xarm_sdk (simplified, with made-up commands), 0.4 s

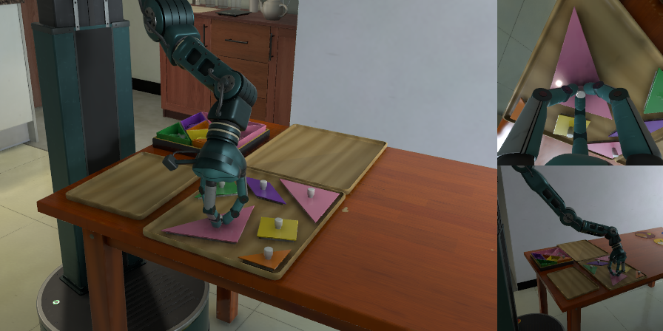R 555 -142 31, 0 1 -100, -38 93 1, 10, tips 0 -13 152, 13 8 152, -10 6 152. Base. Camera 1177 -769 530, -61 69 -40, 74 67 4
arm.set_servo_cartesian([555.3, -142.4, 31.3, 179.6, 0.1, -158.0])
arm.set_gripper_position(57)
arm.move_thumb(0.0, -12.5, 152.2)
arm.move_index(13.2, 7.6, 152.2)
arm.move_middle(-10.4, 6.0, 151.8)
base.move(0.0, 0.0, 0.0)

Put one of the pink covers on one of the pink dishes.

arm.set_servo_cartesian([555.3, -142.4, 54.8, 179.6, 0.2, -158.0])
arm.set_gripper_position(0)
arm.move_thumb(0.0, 0.3, 145.9)
arm.move_index(-3.1, -2.0, 142.8)
arm.move_middle(4.6, -3.0, 142.9)
